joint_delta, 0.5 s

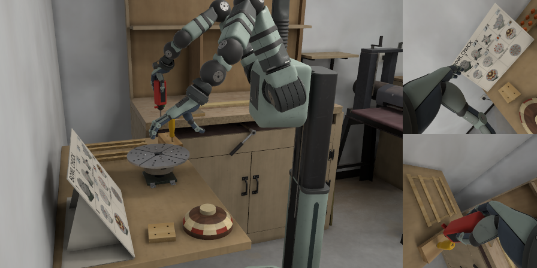R joints 152 15 29 110 66 -16 32, 496 -274 325, -2 -2 -100, 58 -82 1, 36, tips 12 15 104, 17 63 105, 3 64 104, -11 64 102. L joints 159 -13 -51 132 -41 -3 -12, 416 352 318, -1 1 -100, -98 -18 0, 81, tips 13 31 88, 18 -110 90, 4 -111 90, -11 -111 88. Torso joints 819. Base. Camera 418 1336 654, -7 -95 -32, -100 7 1

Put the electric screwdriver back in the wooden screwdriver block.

R491579412476528537485485t503529491i500483496m500493498r500495499 Lt500500500i500500500m500501500r500500500 B500500500
